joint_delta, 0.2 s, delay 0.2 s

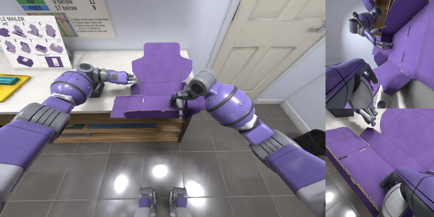R joints 59 29 -42 109 44 -88 32, 452 -64 34, -32 7 -94, 89 38 -27, 94, tips 15 -8 124, 21 101 125, 4 100 125, -13 103 121. L joints 75 30 -35 44 115 -75 -137, 632 170 57, 56 -48 -68, 37 87 -32, 26, tips 16 -18 106, 16 -75 107, 6 -44 74, -10 -40 66. Torso joints 426. Base. Head 0 56. Camera 157 0 491, 56 0 -83, 0 -100 0

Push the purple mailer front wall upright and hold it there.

R502495497478510498492502t499502500i500500500m498515498r499503499 L507495499487499496495501t500500500i500500500m500500500r500500499
